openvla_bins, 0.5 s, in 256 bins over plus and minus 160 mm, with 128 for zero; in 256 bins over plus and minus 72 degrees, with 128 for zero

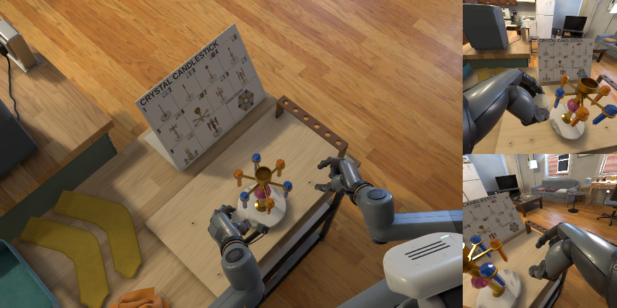R 251 64 1330, -60 19 78, 30 -85 43, 26, tips 17 17 124, 26 76 125, 6 44 75, -13 40 67. L 17 167 1252, 39 -7 92, 82 49 -31, 30, tips 17 -22 124, 26 -69 125, 6 -70 124, -14 -42 56. Camera 2229, -4 -47 -88

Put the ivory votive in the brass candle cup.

128 128 128 128 128 128 71 128 128 128 128 128 128 128 128 128 128 128 128 151 58 111 128 132 135 42 128 128 128 128 128 128 128 128 128 128 128 128
